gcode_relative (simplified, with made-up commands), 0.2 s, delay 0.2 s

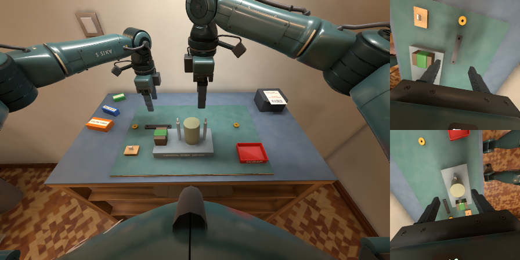R 488 -29 245, 0 1 -100, -100 1 0, 75. L 585 151 155, 0 0 -100, 100 -1 0, 67. Base. Head -1 46. Camera 109 -2 493, 69 -2 -72, -2 -100 0

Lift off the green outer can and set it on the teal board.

T1 G91 G1 X-1.0 Y9.3 Z-31.5 A0.0 B0.0 C0.0 S75.4
